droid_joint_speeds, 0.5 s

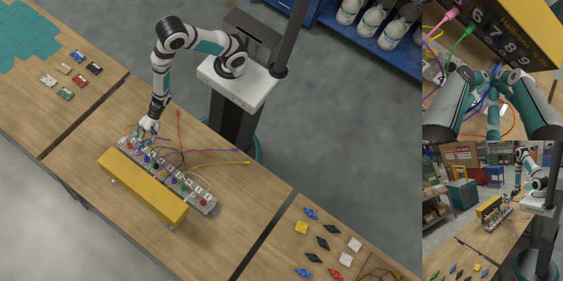R joints 28 42 134 -37 -42 110, 528 -138 215, 70 8 -71, -11 -97 -21, 8, tips 0 -12 145, 8 -3 144, 7 9 144, -6 11 145, -11 -6 144. Torso joints 935. Base. Camera 1022 525 1965, -37 -22 -90, -61 79 6

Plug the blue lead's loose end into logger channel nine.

[0.06, 0.32, -0.33, 0.09, 0.01, 0.02, 1.00, 0.000, 0.000, 0.000, 0.000, 0.000, 0.000, 0.000, 0.000, 0.000, 0.000, 0.000, 0.000, 0.000, 0.000, 0.000, 0.000, 0.000, 0.000, 0.000]
